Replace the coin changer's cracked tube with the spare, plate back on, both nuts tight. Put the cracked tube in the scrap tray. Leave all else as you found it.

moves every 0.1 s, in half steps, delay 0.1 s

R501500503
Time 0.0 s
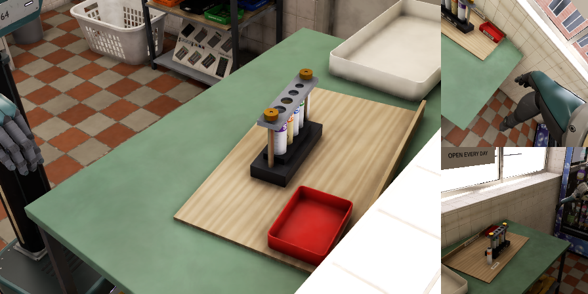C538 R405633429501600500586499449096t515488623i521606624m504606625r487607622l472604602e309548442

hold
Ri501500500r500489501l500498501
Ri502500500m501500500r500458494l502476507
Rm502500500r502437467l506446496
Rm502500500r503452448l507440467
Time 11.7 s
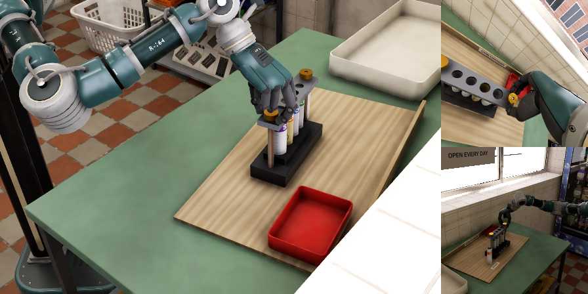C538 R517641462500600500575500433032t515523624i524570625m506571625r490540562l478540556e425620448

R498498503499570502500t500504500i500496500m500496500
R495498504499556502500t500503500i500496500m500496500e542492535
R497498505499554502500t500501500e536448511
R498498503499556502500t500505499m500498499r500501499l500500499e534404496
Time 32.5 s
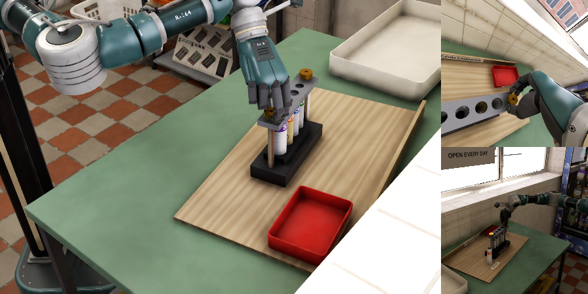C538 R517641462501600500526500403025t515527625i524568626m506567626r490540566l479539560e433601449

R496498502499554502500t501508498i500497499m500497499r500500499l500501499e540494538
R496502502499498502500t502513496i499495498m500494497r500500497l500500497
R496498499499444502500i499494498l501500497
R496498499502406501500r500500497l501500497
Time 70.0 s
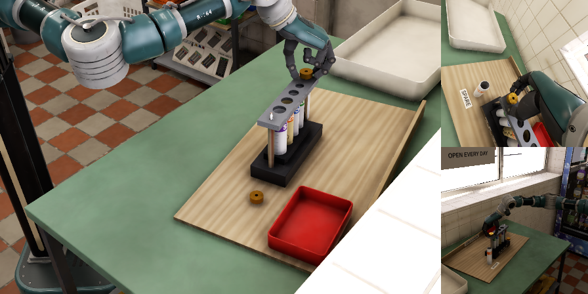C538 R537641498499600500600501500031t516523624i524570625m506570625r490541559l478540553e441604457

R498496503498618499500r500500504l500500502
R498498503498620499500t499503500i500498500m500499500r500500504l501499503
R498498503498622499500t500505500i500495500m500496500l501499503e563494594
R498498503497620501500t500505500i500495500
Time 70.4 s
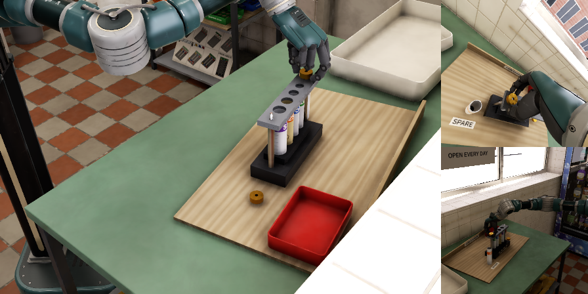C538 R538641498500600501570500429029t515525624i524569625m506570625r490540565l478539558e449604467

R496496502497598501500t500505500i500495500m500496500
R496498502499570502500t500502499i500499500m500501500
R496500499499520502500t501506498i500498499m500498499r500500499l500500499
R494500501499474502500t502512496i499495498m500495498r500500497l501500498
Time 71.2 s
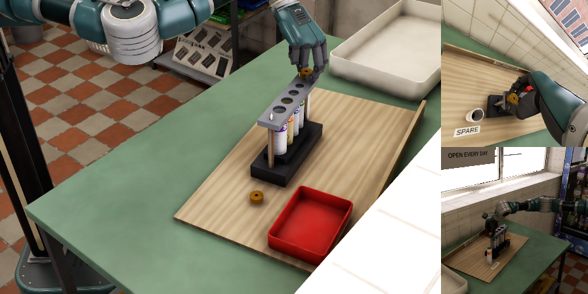C538 R538641498500600500564500423020t517529624i524564624m506565624r490540563l479539556e454603474

R498500499502380501500r500500497l500500498e443506427
R498500499502382501500r500501497l500500498
R498500499503388499500e467492459
R498500499503396499500t498516495r500501497l500501498
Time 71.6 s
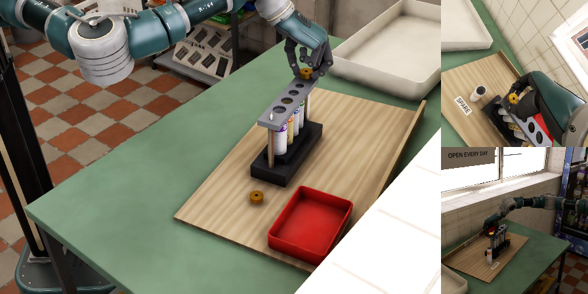C538 R537641498499600499600501493020t517529624i524564625m506565624r490541559l479540553e443604459

R498498499503400499500
R500498500503402499500
R500498500503402499500t498513497i499494499m500496499r500501499l500501499
R499498502503414499500t499505499i499498500m500498500l500501500
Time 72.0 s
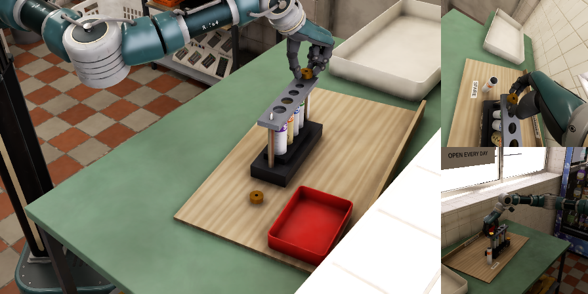C538 R537641498499600499582501557020t516529624i524564625m506565624r490542557l478541552e441604457

R499498502503432499500t500499500i500500499m500501500r500500501l500500501
R498498503501474498500i500501500r500499501l500499501
R498500503501518498500t499499500i500501500m500502500
R497498501498560499500t500499500i500502500m500503500e469496463
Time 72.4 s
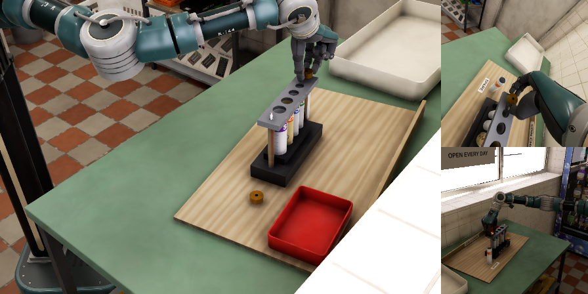C538 R537641498500600500561500579024t516527624i524566625m506567624r490541558l478540552e446605462

R497498501498584499500t500498500i500503500m500503500
R498498503498594499500i500503500m500501500
R498500506501596498500i500501500e486510488
R499498504501598498500t499498500i500501500m500501500r500500503l501499503
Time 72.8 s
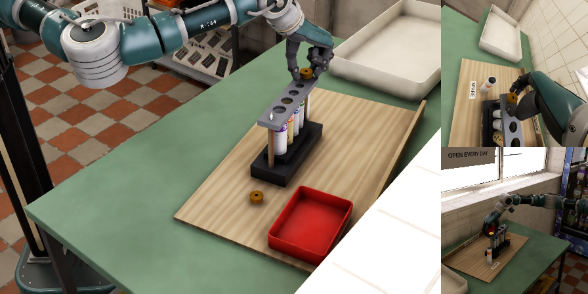C538 R537641498500600500595500530029t516525624i524569625m506569624r490541558l478540552e440604456

R499500502498604499500i500501500r500500504l501499504
R499498502498610499500m500501501r500499503l500500502
R499498504498616499500i500501500m500501501r500500502l500500502
R499498504498620499500t499501500r500499505l501500504
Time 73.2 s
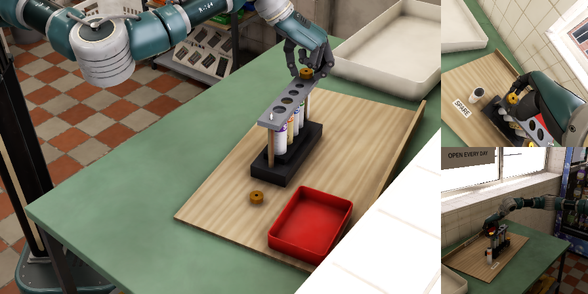C538 R537641498500600501591500458032t516523624i524570625m506570625r490541562l478540555e446605462

R498496503497622501500t499505500i500496500m500495500
R496496502497622501500
R496498502499606502500t500505500i500496500m500495500l500500501
R495500504499580502500t501501500i500501500m501500500
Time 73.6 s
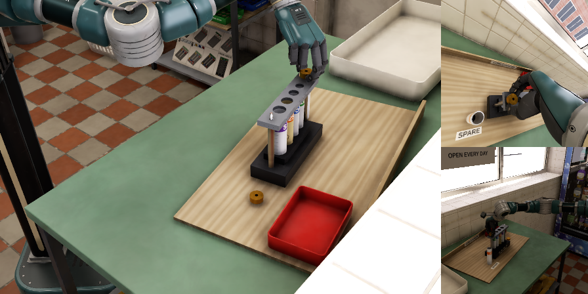C538 R538641498501600500540500409024t514527625i524566625m506566625r490540566l479539559e454605476

R494500501499532502500t501506499i499499500m500497499r500500499
R494498501499484502500t502512497i499496499m500494497r500500497l500500497e494494484
R496498499500436500500t502516495i499493498m499491496
R497498501502402501500r500500497l501500497
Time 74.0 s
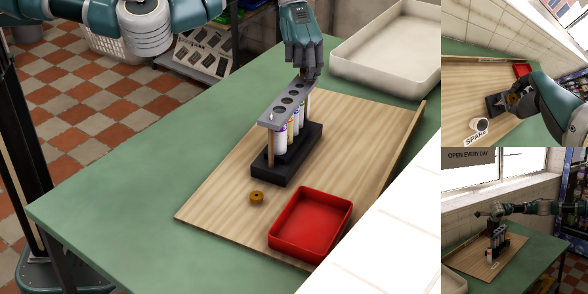C538 R538641498500600500535500406021t516530624i524566625m506566625r490540564l479539557e457604480

R497498501502384501500t499516495i499493498m500492497r500500497l501501498
R498498499502378501500r500500497l501501498e441500408
R498498499502376501500m500492498r500500497l500500498
R497498501502376501500r500500497l500500498
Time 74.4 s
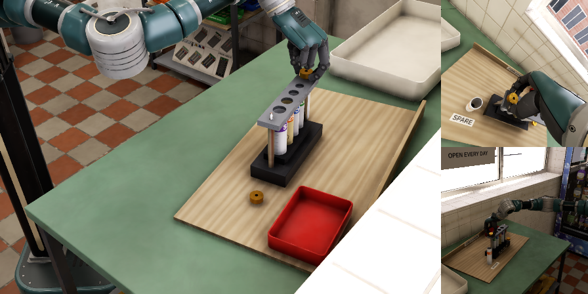C538 R537641498499600500592501461020t517530624i524565625m506565625r491540560l479540554e446605462

R499498502501384498500e464498457
R500498500504394498500t498516495r500501498l500501498
R498498499503400499500
R500498500503400499500
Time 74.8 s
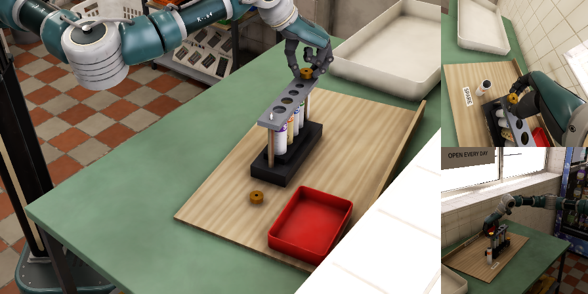C538 R537641498499600500594501534020t517530624i524565625m506565625r491540558l479541552e441605457

R499498502503402499500t497516495r499501499l500501499
R499498502503412499500
R498498503503428499500
R498498503501454498500r500502499
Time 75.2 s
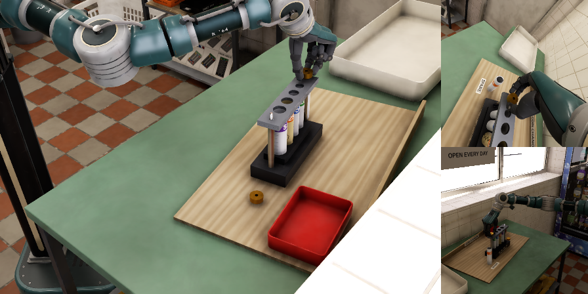C538 R537641498499600500563501577020t516529624i523565625m506565625r490541557l478542551e445606461

R499498504501478498500
hold
hold
R499498504500502500500t497514496i499495499m500493498
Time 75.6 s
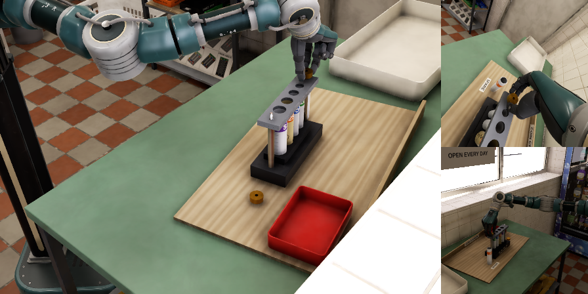C538 R537641498500600500552500586020t516529624i523565625m506565625r490543556l478542551e448606465

R501498503500506500500t499507498i500498499m500497499
R501498503500524500500t501500500i500501500m500501500e487498484
R499498502498544499500t500499500
R499498502498568499500t500499500i500502500m500502500
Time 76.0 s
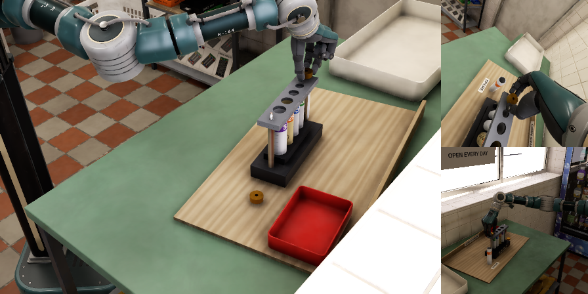C538 R537641498499600500560501580023t516527625i524565624m506566625r490543556l478542551e447605464

R498500503498584499500t500499500i500502500m500503500
R498500503499596497500t500497500i500504500m500504500
R498498503499600497500
R498496503501602498500t500497500i500501500m500502500r500499501l500500501
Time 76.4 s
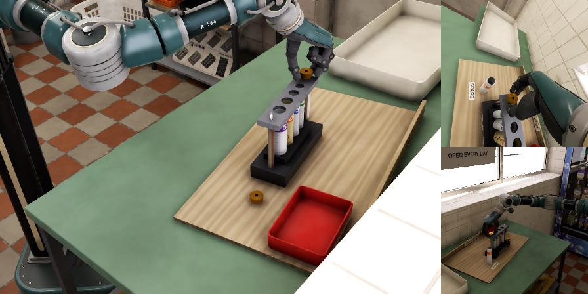C538 R537641498500600499594500533029t515525625i524569625m506569625r490543556l478542551e441605457

R498496503500608500500r500498504l501498503
R499498502498614499500t500499500i500500501r500499503l500499503
R501498503498618499500i500501501r500499507l500498505
R498498503498620499500t500504500i500499501m500497500r500499507l500499506
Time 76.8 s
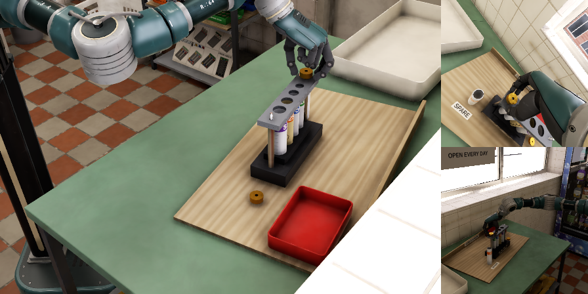C538 R538641498500600501588500452032t515523624i524570625m506571625r490541561l478540555e447604463

R498498503497622501500t500506500i500495500m500495500
R498498503497618501500i500494500m500495500e560490606
R495498504499596502500t500501500i500498500m500499500
R494498501499566502500t501506498i500498499m500499499r500500499l501500499
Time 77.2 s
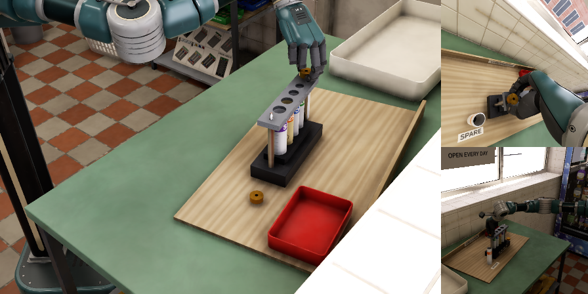C538 R538641498501600500529500404024t515527625i524565626m506567626r490540566l478539560e457603482

R494500501499516502500t501512496i499496498m500495497r500500497l501500497
R497498501499470502500t502516495i499493497m500493497
R496498499500424500500t502514496r500500497l501500497
R498498499502396501500t501514496i499492498m500493498r500500497e450502405
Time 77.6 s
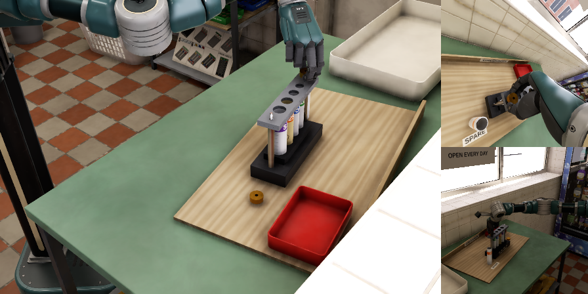C538 R538641498500600500532500405020t516530624i524565625m506565624r490540563l479539557e458603483

R498498499502380501500r500500497l500500498
R497498501502378501500t500515496r500500497l500500498
R497498501503380499500i499494498m500495498r500500497l500500498
R499498502503382499500e454498443
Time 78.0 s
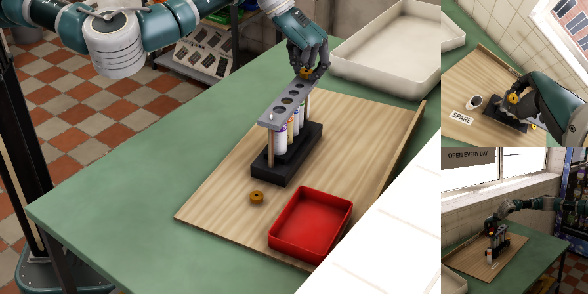C538 R537641498499600500594501466020t516529624i524564625m506564624r491540559l479540554e445604461

R499498502503388499500i499493498r500501498l500501498
R499498502503396499500
R499498502503400499500e498502499
R499498502503402499500t499515495r499501499l500501499
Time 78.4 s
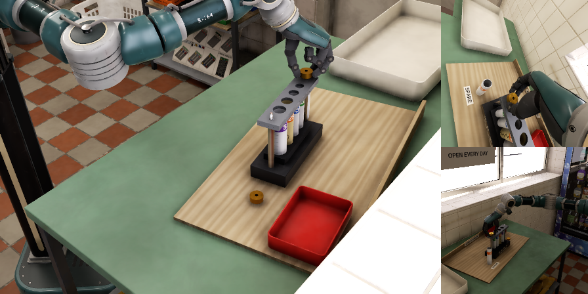C538 R537641498499600500596501529020t516530624i524564625m506565624r491541557l479540552e441604456

R499498502503404499500t499512497i499494499m500496499
R498498503504416498500t499504499i500498500m500498500r500501500
R499498504504434498500t500499500i500500499m500501500r501499501l500499501
R498498503501478498500t500499500i500501500
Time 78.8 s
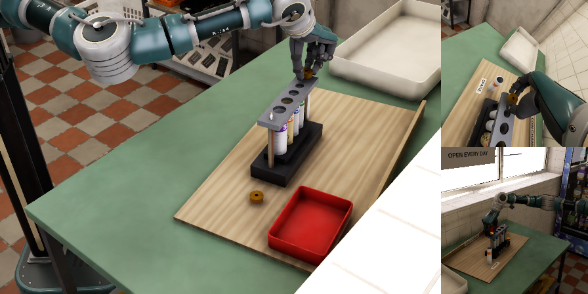C538 R537641498500600500562500579021t516529624i524565625m506565625r490541557l478541551e445605461

R498498503498524499500t500499500i500502500m500502500
R497498501497564501500t499499500i500503500m500503500
R496498502500584500500t500498500i500503500m500503500
R498500503498594499500
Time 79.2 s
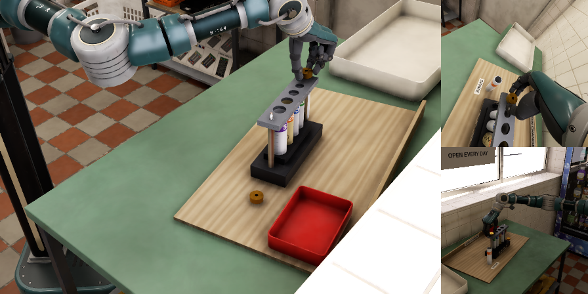C538 R538641498500600500576501564026t516526624i524567625m506568625r491540558l478540552e444605460

R497500505498598499500t500498500r500500502l501500502e490502489
R499498504498600499500t499498500i500501500m500501500r499500504l501498503e504512508
R499498504501606498500i500502500m500502500r499499503l500499505
R499498502498614499500r499501504
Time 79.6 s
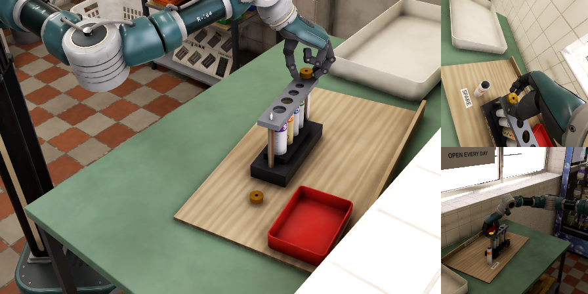C538 R537641498500600500600500503030t516524624i524569625m506569625r490540561l479539555e441605457

R499498502498620499500m500501501r500501503l500500503
R499496502498622499500t499502500i500499501m501499501r500500504l501500503
R498498503497624501500t499505500i500496500m501496500e563492597
R498498503497620501500t500505500i500495500m500495500
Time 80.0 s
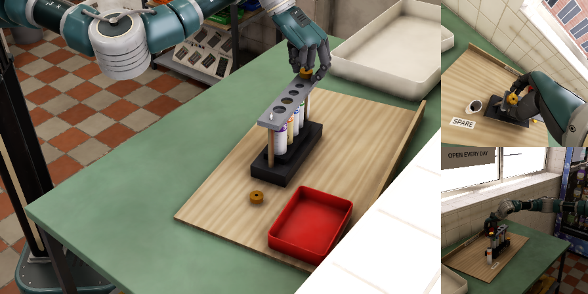C538 R538641498500600501563501422029t515525624i524569625m507569625r490540565l479539560e452606472

R495496504497600501500t500505500i500495500m500495500
R494500501499572502500t500502500i499500500m500499500
R494498501499522502500t501507498i499498499m500497498r500501498l500500498
R496498502499474502500t502513496i499495498m499494497r500500497l500500497
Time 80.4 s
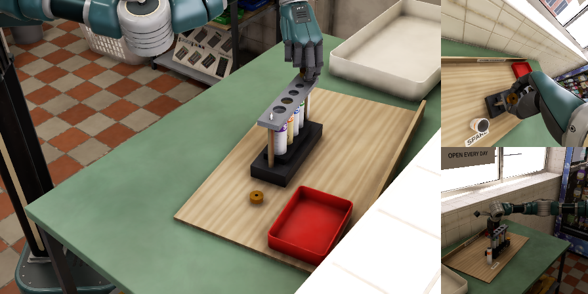C538 R538641498500600501517500401024t514528625i524566625m507567626r490540566l479539560e458605485

R496498499500428500500t502515496i499493498m499493497r500500497l501500497e470502430
R498498499502398501500t501515496i499491498m500492497r500500497l501501497
R498498499502382501500i499492498r500500497
R497498501502378501500r500500497l500500498
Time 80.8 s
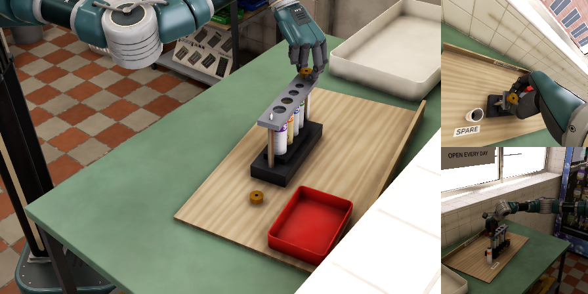C538 R537641498500600500564500423020t516529624i523564625m506565624r490540562l479540556e454605474

R497500501502378501500t500516495m500494498r500500497l500500498e442502424
R499500502503378499500l500500498
R499498502503386499500e464496460
R499498502503394499500t499515495r500501498l500501498
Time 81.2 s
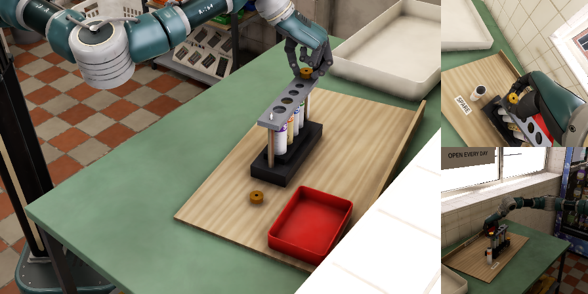C538 R537641498499600500600501495020t516530624i524564625m506565625r490540559l479540553e443606459

R499498502503400499500
R499498502503402499500
R499498502503404499500r499501499l500501499
R498498503503416499500
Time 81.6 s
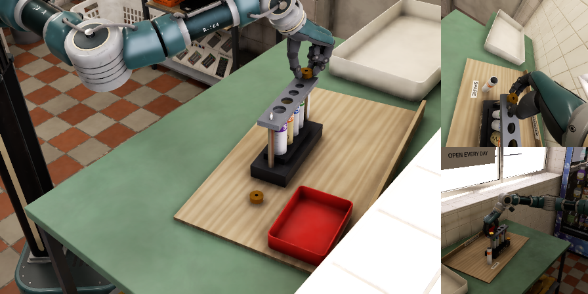C538 R537641498499600499581501559020t516530624i524564625m506565625r490541557l478541552e442606458

R499498504503432499500
R499498504503460499500t498515495r500502499
hold
R498498503500496500500
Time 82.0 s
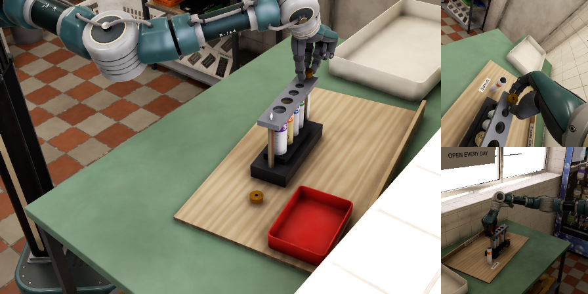C538 R537641498500600500552500585020t515529624i523564625m506564625r490543556l478542551e448606465

hold
hold
R498498503500502500500t499509498i500497499m500497499
R498498503500506500500t500501500i500499500m500499500e496494495
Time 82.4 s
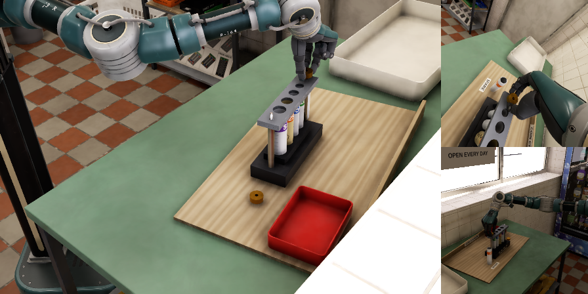C538 R537641498500600500552500586020t515529624i524564625m506565625r490543555l478542551e448606466

R498498503500524500500t500499500i500501500m500501500
R499498502498544499500t500499500i500502500m500502500
R499498502498568499500t500499500i500503500m500503500
R498500503498584499500t500499500i500503500m500503500
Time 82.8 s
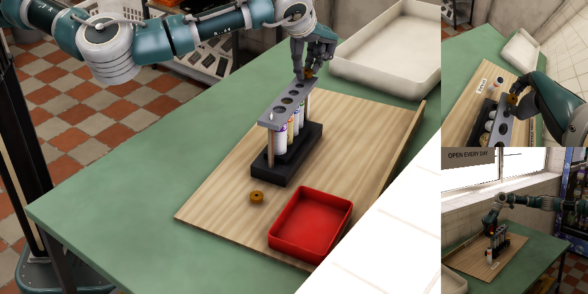C538 R538641498500600500568501573025t515526624i524566625m506566625r490543555l478542551e445605462

R497498505498596499500t500498499
R498498503499600497500m500502500
R499496502499604497500t500498500i500501500r500499502l500499501
R499500502500610500500i500502500r500498506l501498505
